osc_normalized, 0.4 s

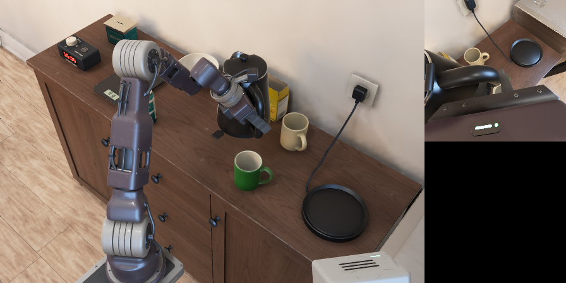R 607 38 215, 46 -36 -81, -52 -85 8, 23. Camera -147 -464 1134, 50 45 -74, 66 -75 -2

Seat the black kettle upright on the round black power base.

[-0.222, -0.530, 0.089, -0.003, -0.003, -0.421, 1.00]
